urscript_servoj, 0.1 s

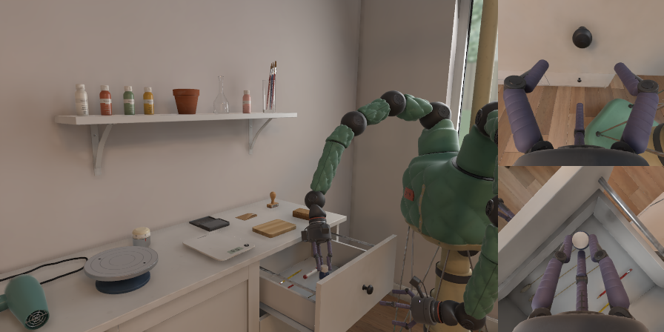R joints -6 75 32 50 34 27 32, 537 131 181, -4 57 -82, 84 47 28, 28. L joints 70 84 46 49 71 60 15, 318 164 58, 68 -68 -29, -51 -72 48, 102. Torso joints 368. Camera 787 1218 726, 1 -99 -17, -100 -1 0
servoj([-0.1109, 1.3130, 0.5522, 0.8794, 0.5878, 0.4796, 0.5592]) # right
rq_move(185) # right
servoj([1.2180, 1.4645, 0.8037, 0.8531, 1.2436, 1.0459, 0.2567]) # left
rq_move(1) # left
set_torso([0.368])

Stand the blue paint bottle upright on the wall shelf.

servoj([-0.1176, 1.2786, 0.5626, 0.9040, 0.5914, 0.4775, 0.5621]) # right
rq_move(254) # right
